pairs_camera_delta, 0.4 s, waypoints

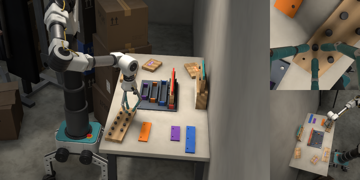R -30 108 2156, 0 82 57, -99 -6 9, 26, tips 0 -19 200, 17 10 200, -17 10 199. Base. Camera 1381, 0 -82 -57

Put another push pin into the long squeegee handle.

position x=-1 y=+24 z=+15 rotation rx=-0.5 ry=-0.3 rz=+0.4 grip=+1 thumb thumb_x=+0 thumb_y=+1 thumb_z=+0 index index_x=+0 index_y=+0 index_z=+0 middle middle_x=+0 middle_y=+0 middle_z=+0 | base forward=+0 left=+0 turn_left=+0.0
